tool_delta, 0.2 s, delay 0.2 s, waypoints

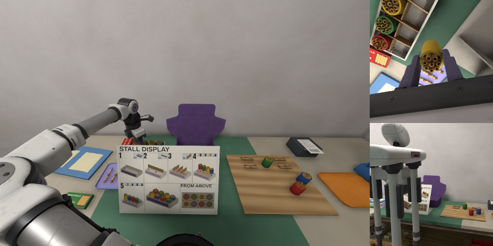R -236 468 458, 0 100 -1, 71 -1 -70, 38. Base. Camera 1481, 0 58 81, 100 0 0

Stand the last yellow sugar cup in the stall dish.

R489414501501500503496 B501501500
